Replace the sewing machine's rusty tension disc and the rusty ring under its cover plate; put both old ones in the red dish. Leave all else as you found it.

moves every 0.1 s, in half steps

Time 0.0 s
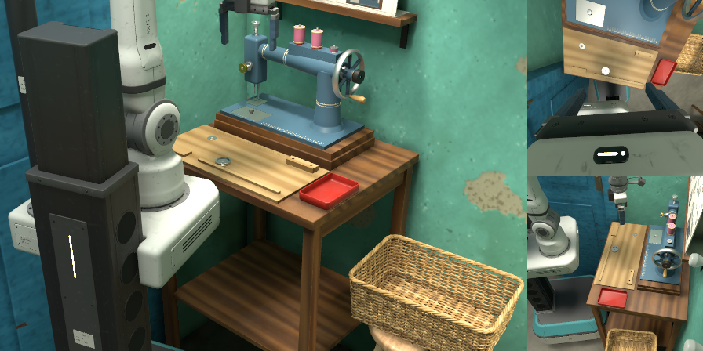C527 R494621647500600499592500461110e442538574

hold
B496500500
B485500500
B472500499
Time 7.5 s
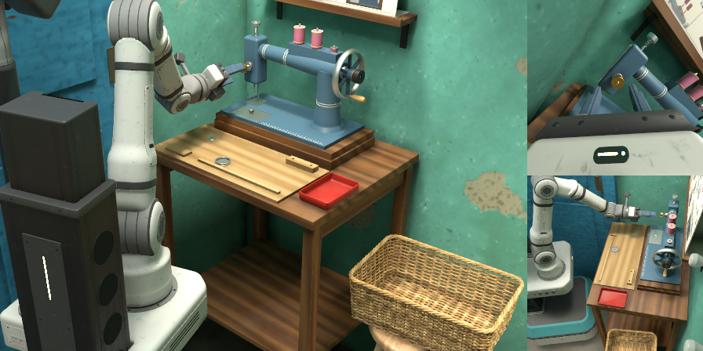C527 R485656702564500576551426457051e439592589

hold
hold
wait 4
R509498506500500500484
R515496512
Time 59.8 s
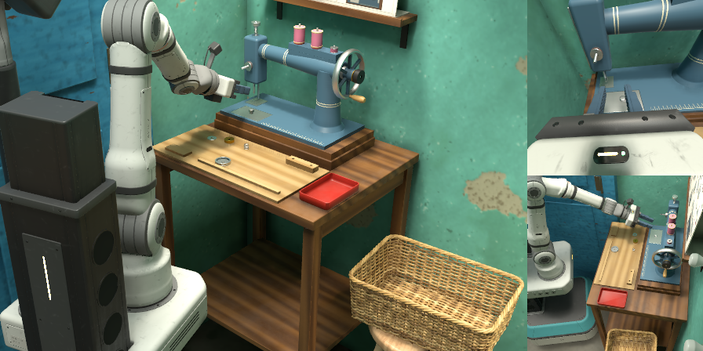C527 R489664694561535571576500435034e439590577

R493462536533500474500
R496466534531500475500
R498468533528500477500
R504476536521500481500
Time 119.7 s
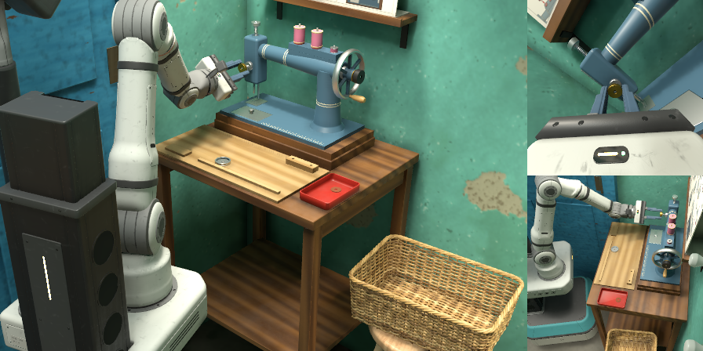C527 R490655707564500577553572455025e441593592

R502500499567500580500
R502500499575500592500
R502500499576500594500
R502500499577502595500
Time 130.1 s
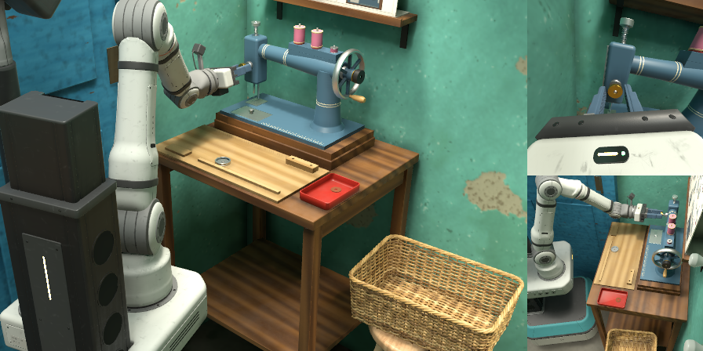C527 R490655707564500577571463440033e441594592

R500500500422500407500
R500500500422500407500
R499500498424500406500
R500500500424500406500
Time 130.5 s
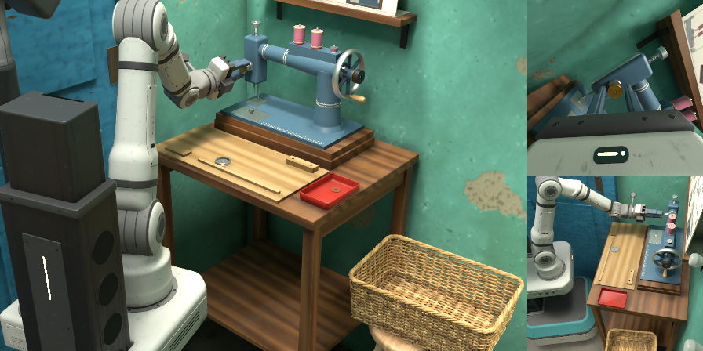C527 R490655707565500576527406477033e441594592

R500500500422500407500
R500498500422500407500
R500498500422500407500
R500500500424500406500
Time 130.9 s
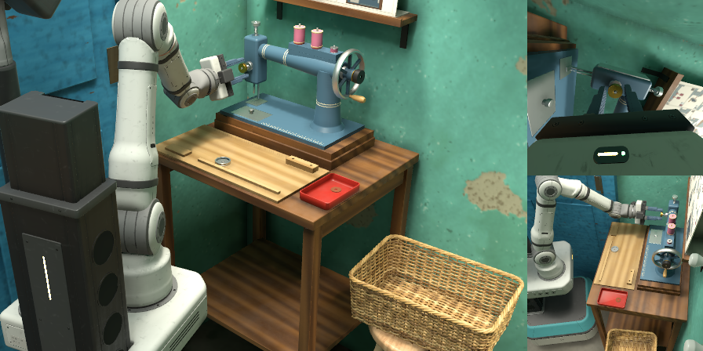C527 R490655707565500576466411530033e441594592

R500500500424500406500
R500500500422500407500
R500500500422500407500
R500500500422498407500
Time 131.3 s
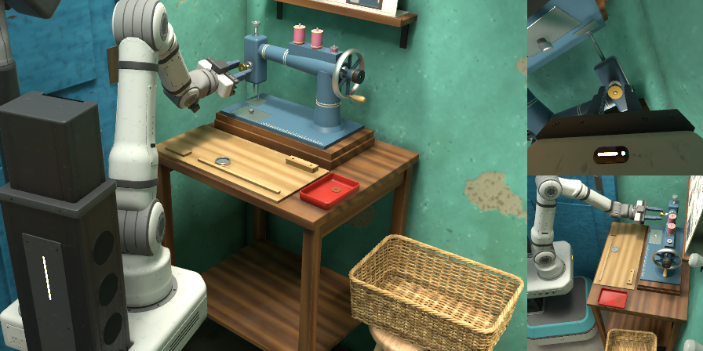C527 R490655707565500576429463560033e441594592

R500500500422498407500
R499498498424500406500
R499498498424500406500
R500500500424500406500
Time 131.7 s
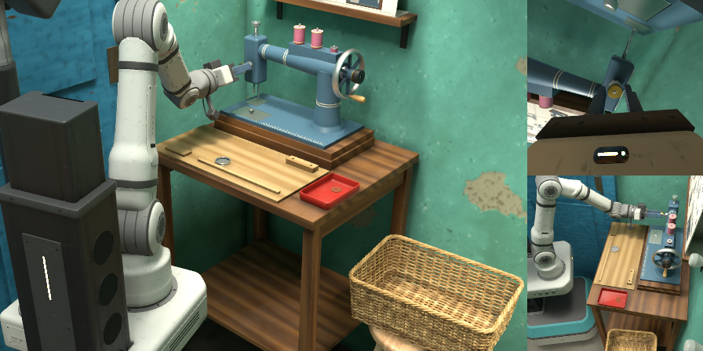C527 R490655707564500576435553555033e441594592

R500500500422500407500
R500500500422500407500
R500498500422500407500
R500500500424500406500
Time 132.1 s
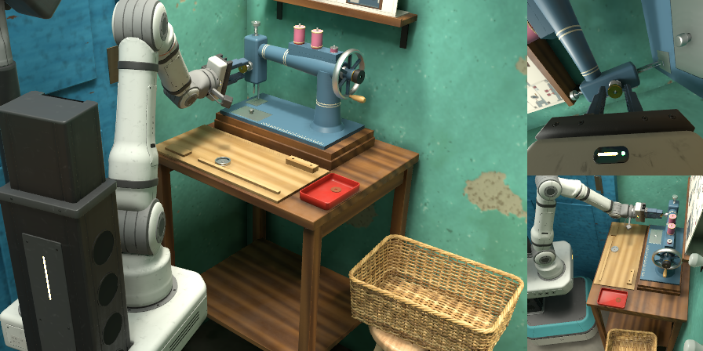C527 R490654707565500576486598511033e441594592

R500500500422500407500
R500500500422500407500
R500498500422500407500
R500500500428500413500
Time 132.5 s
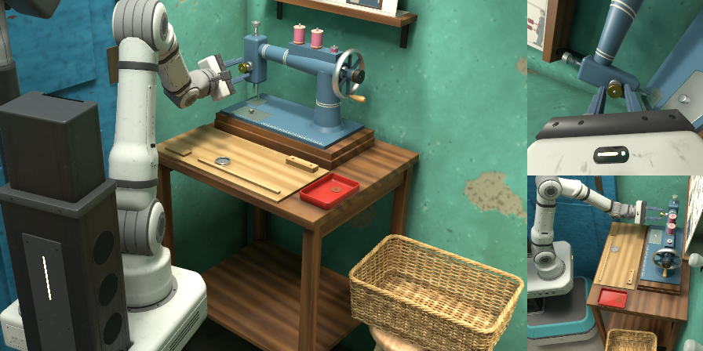C527 R490655707565500576546580461033e441594592

R500500500453500443500
R500500500479500475500
hold
hold
R500498500501500502467
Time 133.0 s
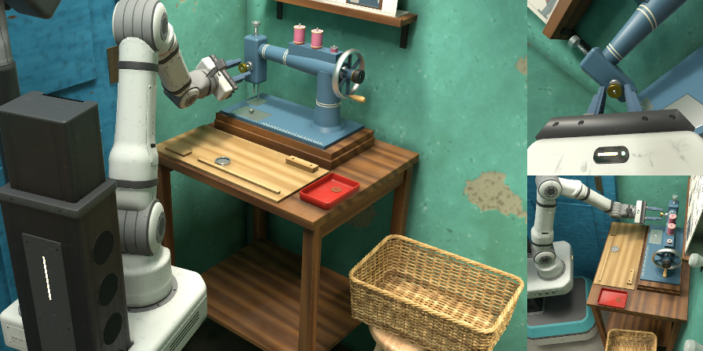C527 R490655707565500576559563450033e441594592

hold
hold
hold
R499500498505500504500
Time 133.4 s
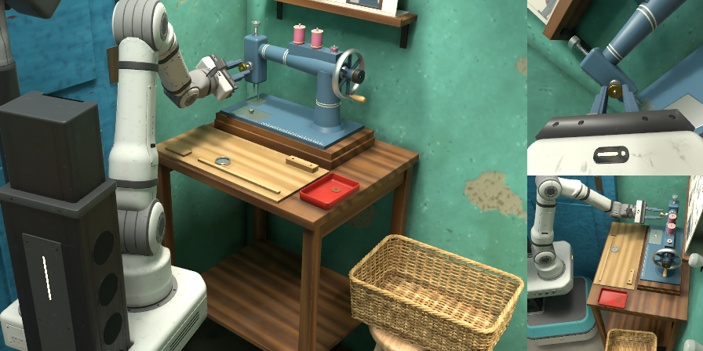C527 R490655707565500576559564450026e441594592

R499500498529500533500
R499500498554500565500
R500500500570500585500
R500500500574500590500
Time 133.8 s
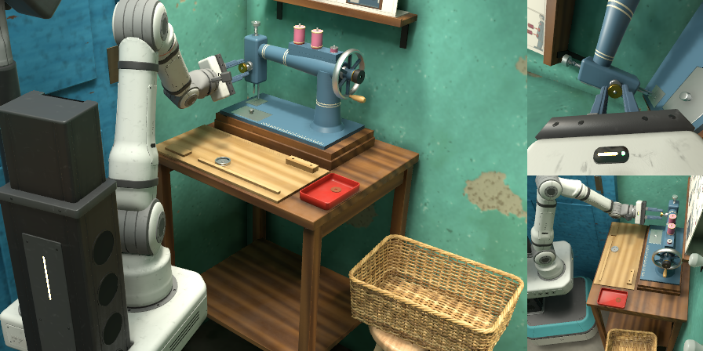C527 R490654707565500576537588469025e441594592

R500500500574500590500
R499500498574500590500
R500500500574500590500
R500500500574500590500
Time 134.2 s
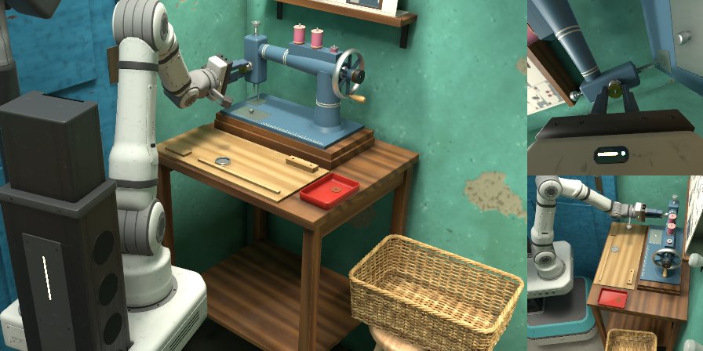C527 R490654707565500576471592525025e441594592

R500500500573500589500
R500500500573500589500
R500500500574498590500
R500500500574498590500
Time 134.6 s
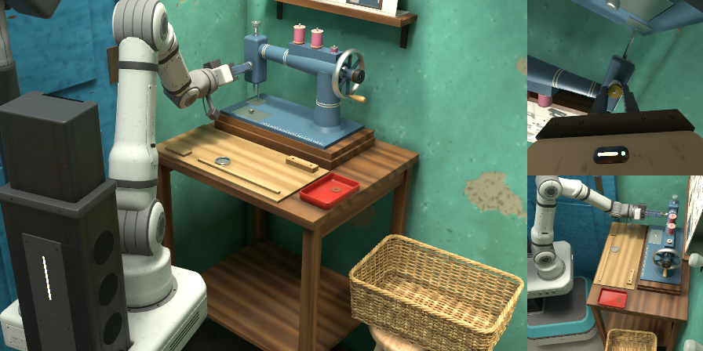C527 R490654707565500576429537560025e441594592

R500500500574500590500
R499500498574500590500
R500500500574500590500
R500500500574500590500
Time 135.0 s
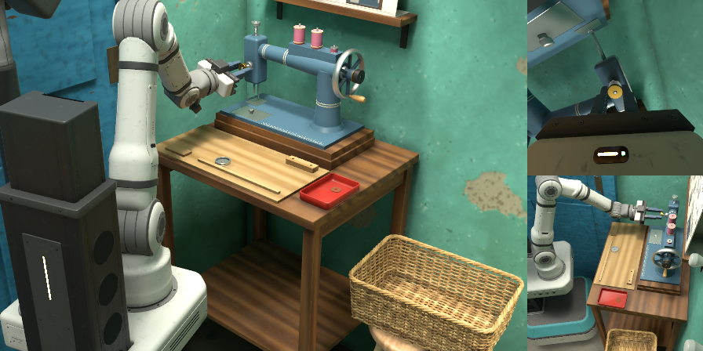C527 R490654707564500576430459559025e441594592

R500500500574500590500
R499500498574500590500
R500500500574500590500
R500500500574500590500
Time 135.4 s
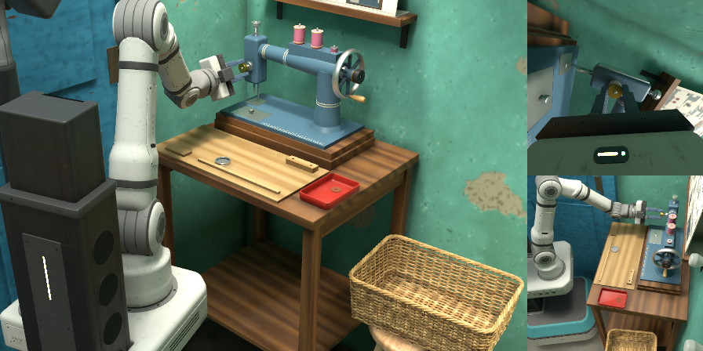C527 R491654707564500577474406522025e441594592

R500500500573500589500
R499500498573500589500
R499500498572500591500
R500500500572500591500
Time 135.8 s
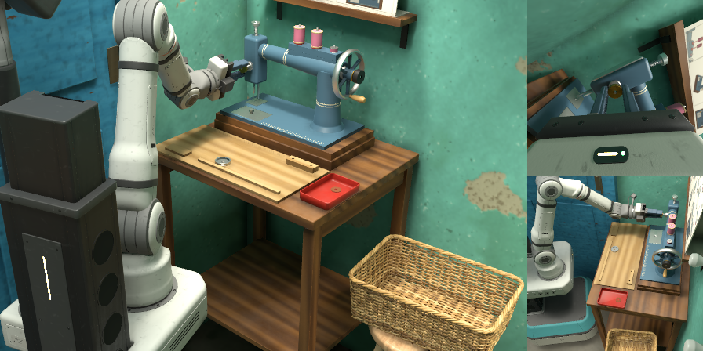C527 R491654707564499577525406477025e441594592

R500500500574500590500
R500500500574500590500
R500500500575500592500
R500500500570500585500
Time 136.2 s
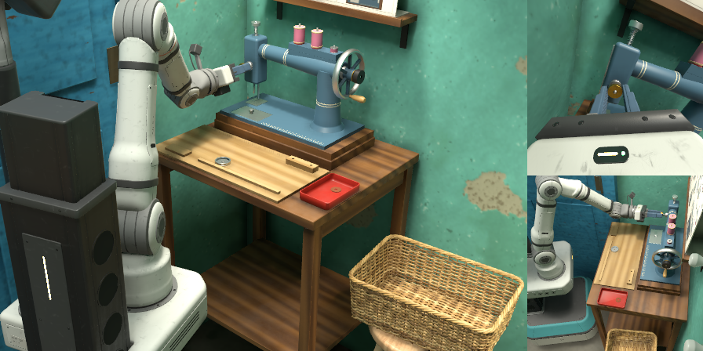C527 R491655707565500576572468439027e441594592

R500500500547500557500
hold
hold
hold
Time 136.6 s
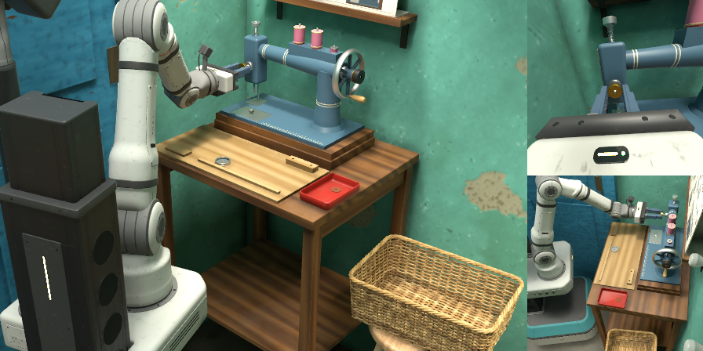C527 R491655707565500576576499436026e441594592

R500498500501500502510
R500498500501500502509
hold
hold
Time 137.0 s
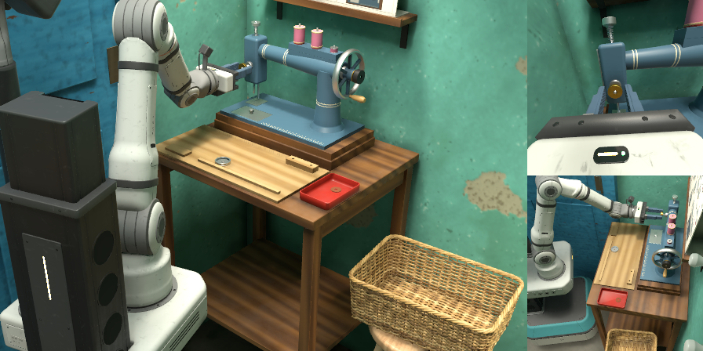C527 R491655707565500576576500435035e441594592

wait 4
R493500490
R485502481
R481504474495500503500
R485512474488500508500
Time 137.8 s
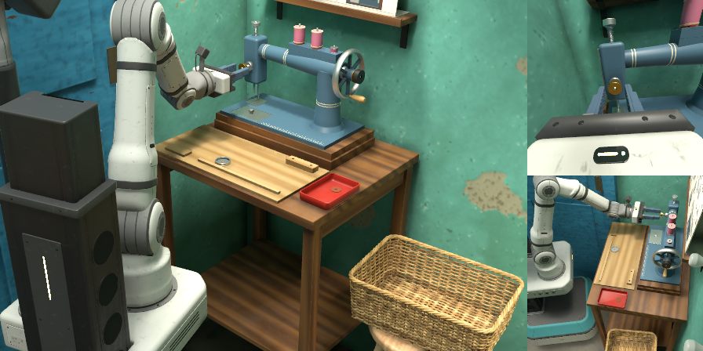C527 R488655704564502576576500436035e440593589

R496518479481500515500
R503524483475500521491
R511528491470500524500
R512530490469500525500
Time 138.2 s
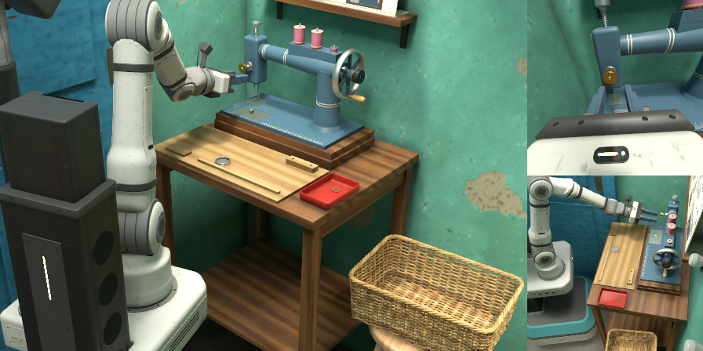C527 R488659700563521574576500435030e440591583

R513530491468500528500
R512528492468500528500
R510526493470500524500
R510524493474500522500
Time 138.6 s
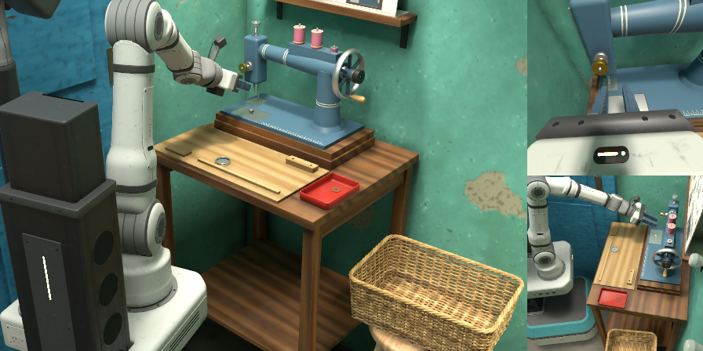C527 R491665699558545568576500435026e440590581

R509522492475500521500
R509520492477500520500
R507520493476498518500
R509522492476500518500
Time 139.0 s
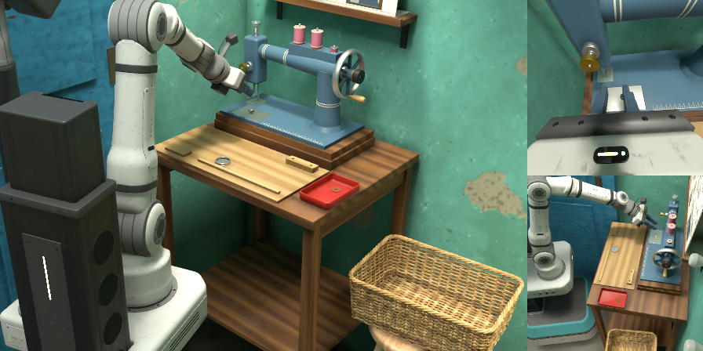C527 R493669697549565558576500435026e442591582

R508524490474500522500
R508526490472500523500
R506522491474498522500
R504520492477498520500
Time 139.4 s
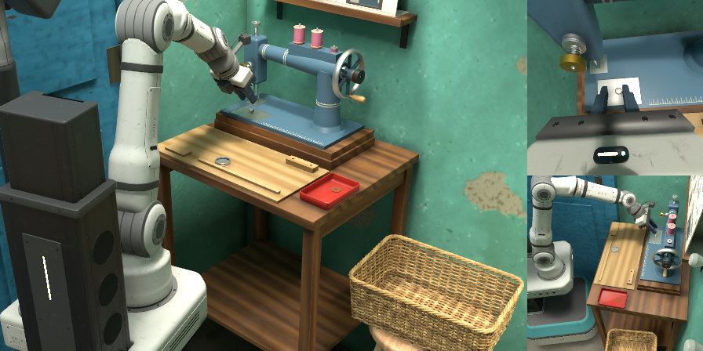C527 R494674696538581545576500435026e445592586

R503512493484500513500
R502508496491500508500
R501502497495500503500
hold
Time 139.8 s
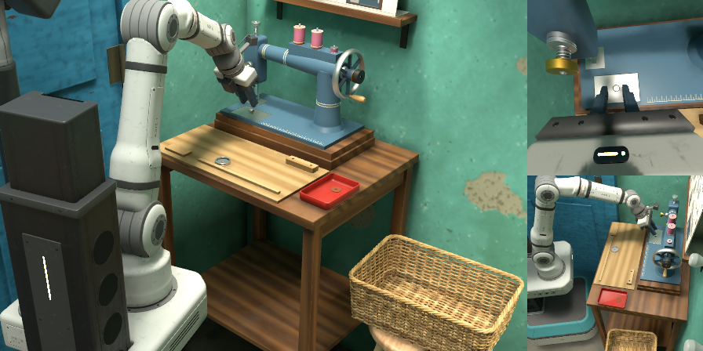C527 R495676695532587538577500436026e447593589

hold
hold
R500500500
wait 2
R504510502
R508522504
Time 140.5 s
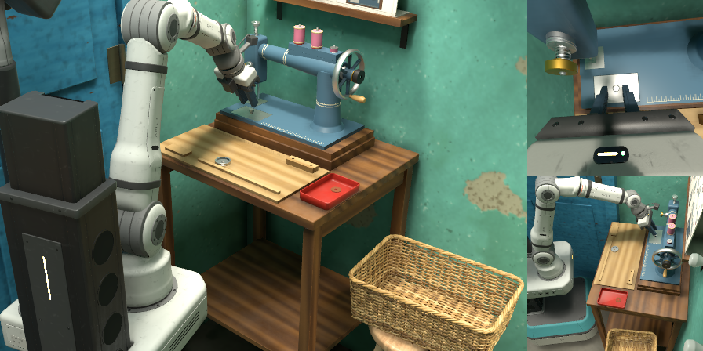C527 R495676695532587538577500436026e447593590

R508530504
R504528499
R502520499
R500514500
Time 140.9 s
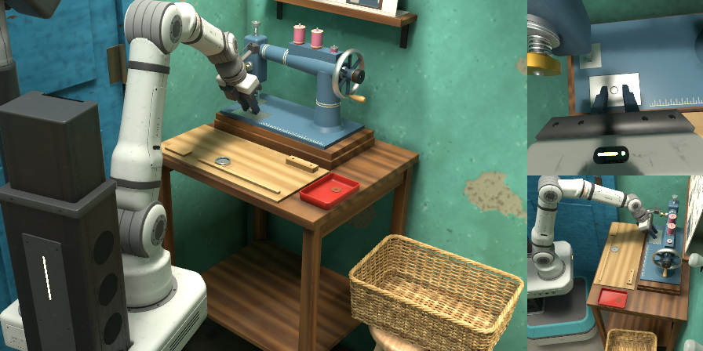C527 R496682695532587538577500436026e448594592

R498508501
hold
hold
R500502500
R500500500500500500474
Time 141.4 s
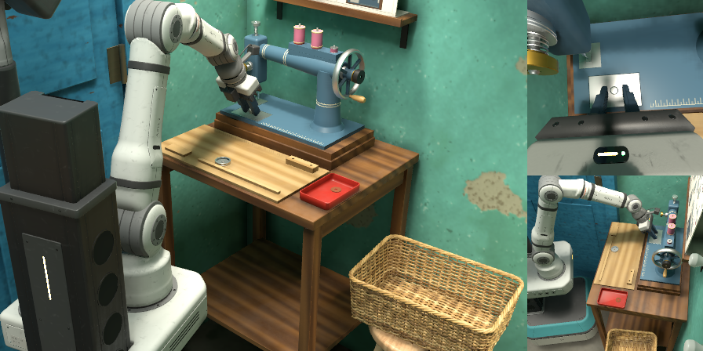C527 R496682695533586538577500436026e448594592

hold
hold
hold
hold
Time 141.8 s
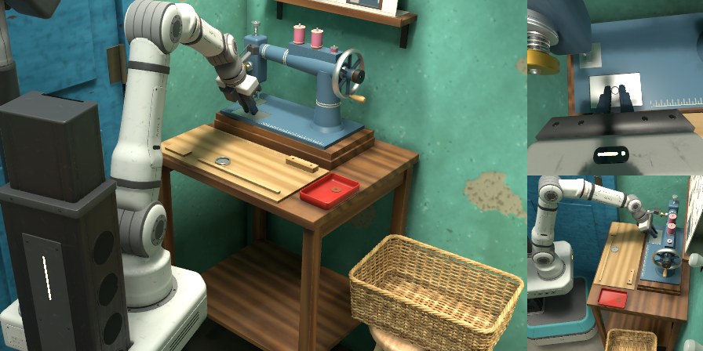C527 R496682695533586539577500436014e448594592

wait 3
R502488499
R502478496
R512472490
R525478479
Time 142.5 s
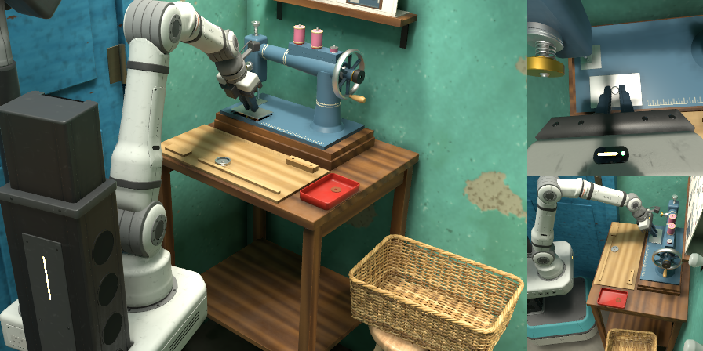C527 R497679694532586538577500436014e447594591

R544486464
R560492449
R568498443
R568502443
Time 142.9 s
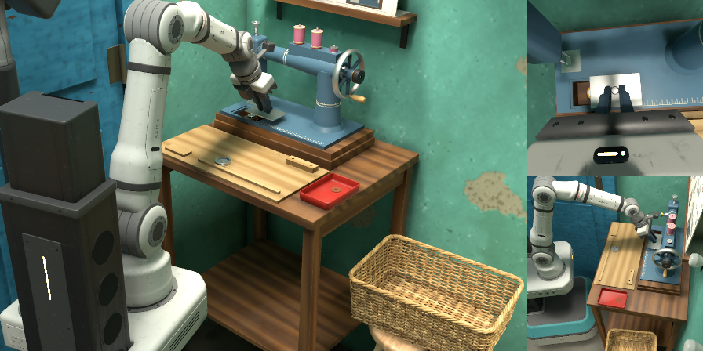C527 R506678687532586539577500436014e449592585

R559506452
R547510462
R526514478
R512516490
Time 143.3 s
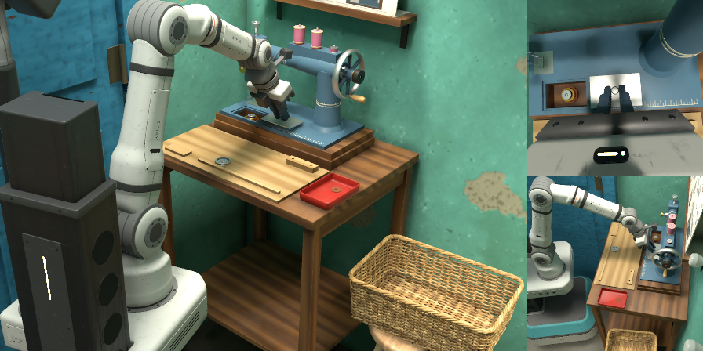C527 R517680678532587538577500436014e451592583

R502514499
R500512500
R499506498
hold
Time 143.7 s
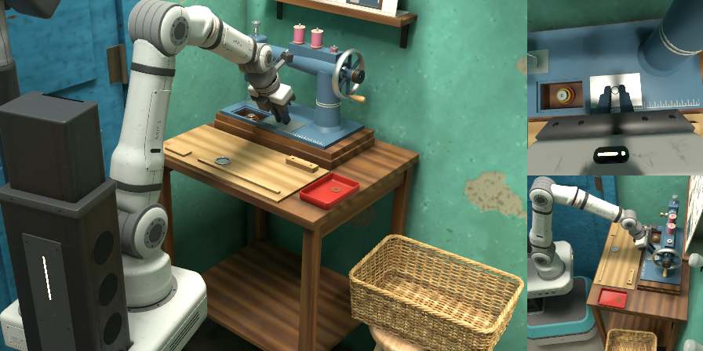C527 R517681678533586539577500436014e452592583

hold
R500502500
R500502500498500501512
hold
hold
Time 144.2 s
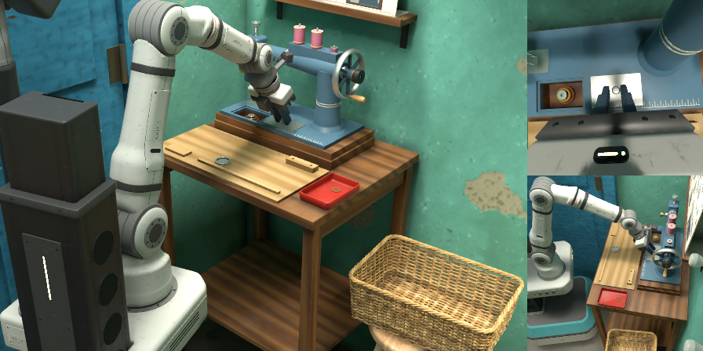C527 R517681677532586538577500436024e452592583

hold
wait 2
R500496500500500500522
R500492500
R500484500
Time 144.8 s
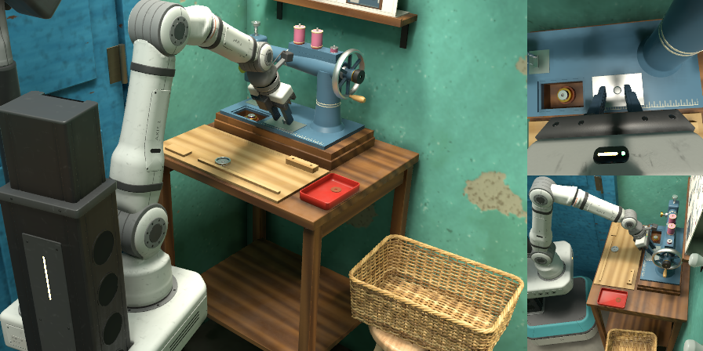C527 R517681677532587538577500436037e452592583

R497480502
R486480512
R470484524
R448490544
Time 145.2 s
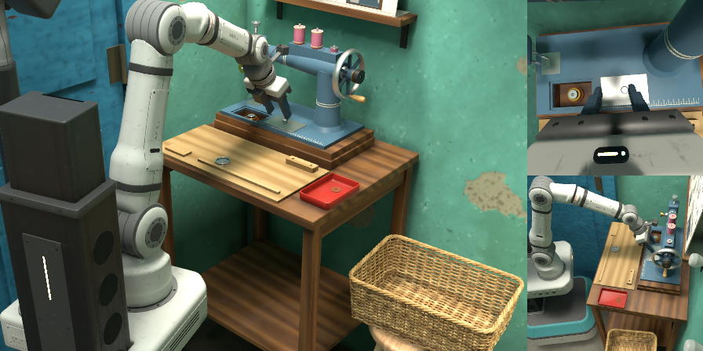C527 R513677681532587538577500436048e450592583

R432496557
R425502564
R429508559
R446522545501500502500
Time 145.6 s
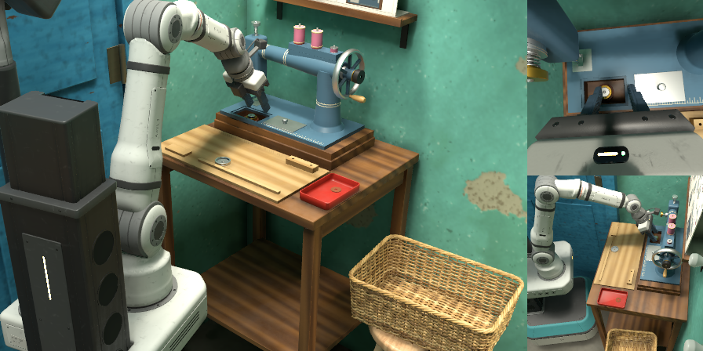C527 R501677691533586538577499436048e448593588

R465536530
R484546513
R493544504
R500532500
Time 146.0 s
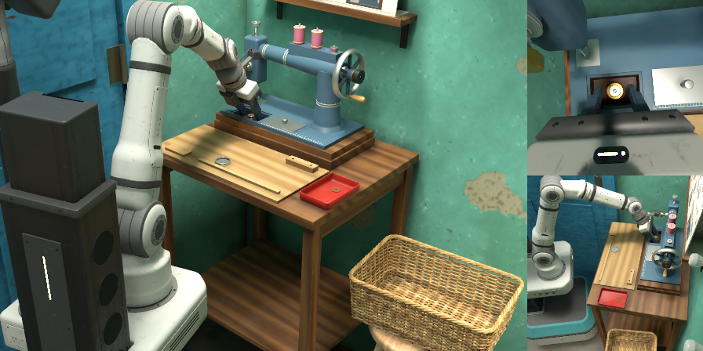C527 R496686695532587538577500436048e448595593

R502518499
R502508499
hold
R500500500
R500498500500500500460
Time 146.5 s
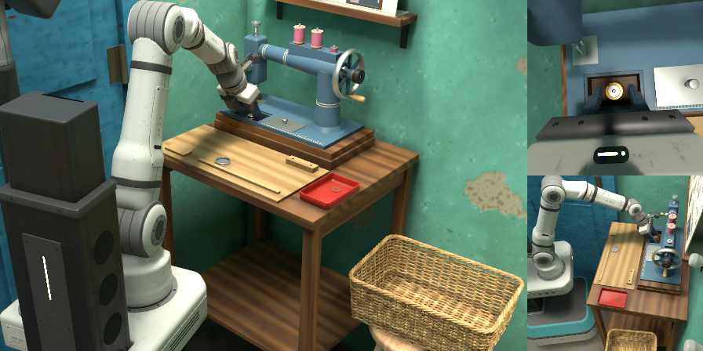C527 R496688695532587538577500436048e449595594

R500498500500500500460
R500500500500500500460
R499500498500500500460
R501500497500500500490
R501500497500500500490
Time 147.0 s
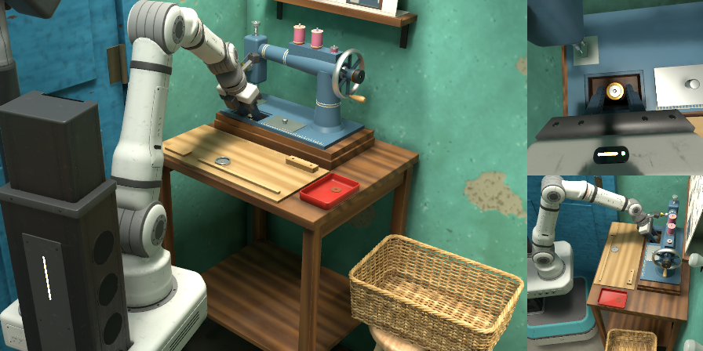C527 R496688696532586539577500436039e449595594

R501500497498500501490
hold
hold
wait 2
R501490497
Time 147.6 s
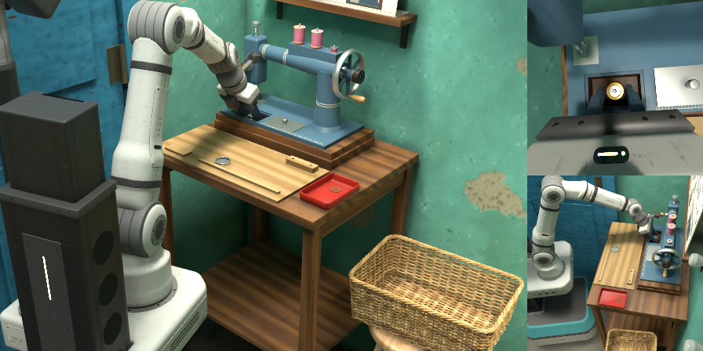C527 R496688696532587539577501436039e449595594

R501478497
R501460497
R502448496
R508448483
